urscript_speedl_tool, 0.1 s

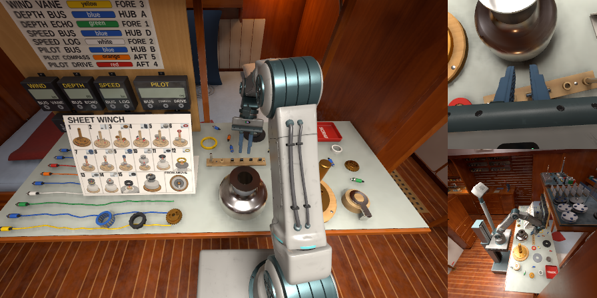R 79 529 485, -8 81 -58, -99 0 14, 20. Base. Head -1 47. Camera 647, 0 73 68, 100 0 0

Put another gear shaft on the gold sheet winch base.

speedl(in_tool([-0.024, 0.226, 0.004, -0.07, 0.00, 0.15]), a=5)
rq_move(209)
set_base([0.000, 0.000, 0.00])
set_head([0.00, 0.00])
